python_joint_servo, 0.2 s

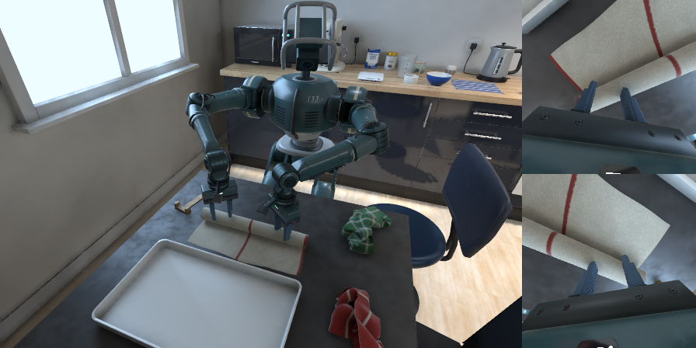R joints 99 19 -113 68 -74 75 5, 565 -117 60, 0 0 -100, 64 -77 0, 44. L joints 96 17 -107 67 -78 78 8, 564 99 61, 0 0 -100, -64 -77 0, 44. Torso joints 272. Base. Camera 1214 293 705, -78 -32 -54, -38 92 0
right.servo_j([1.731, 0.324, -1.978, 1.185, -1.285, 1.307, 0.092])
right.gripper.move(0.044)
left.servo_j([1.676, 0.303, -1.872, 1.170, -1.368, 1.362, 0.137])
left.gripper.move(0.044)
torso.move(0.272)
base.move(0.000, 0.000, 0.000)

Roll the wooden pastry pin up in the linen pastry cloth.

right.servo_j([1.779, 0.386, -1.986, 1.355, -1.303, 1.293, 0.192])
left.servo_j([1.725, 0.365, -1.896, 1.339, -1.366, 1.342, 0.234])
torso.move(0.274)
